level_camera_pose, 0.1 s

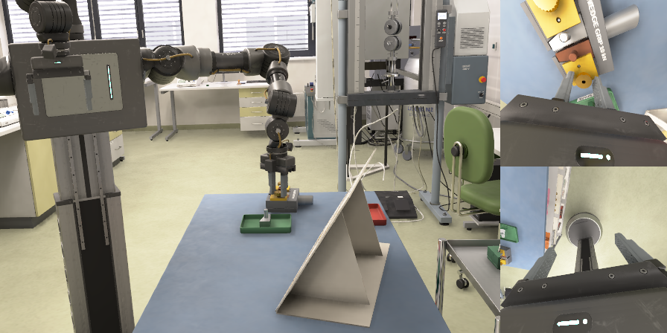R -455 149 1216, 0 100 0, -91 0 -42, 110. L 71 495 1577, 0 100 0, 73 0 -69, 36. Base. Camera 562, -1 25 97, 100 4 0
R386537554500600500409500458110 L518624644500600500573500431036 B500500500

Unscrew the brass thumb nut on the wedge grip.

L518624644500600500530500405036
